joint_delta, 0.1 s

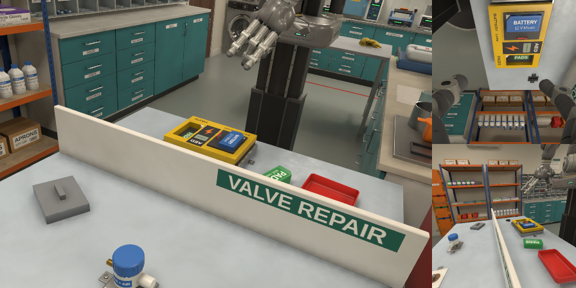R joints -60 9 -42 142 -32 47 26, 354 10 1162, -3 -35 -94, 100 -9 0, 105, tips 0 -66 176, 30 121 160, 0 63 178, -30 125 157. Torso joints 974. Base. Camera 1364 333 1415, -81 -34 -48, -43 89 11

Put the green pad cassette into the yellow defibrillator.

R567524517499644379486486t500506500i500504496m500489500r500499500 B500500500
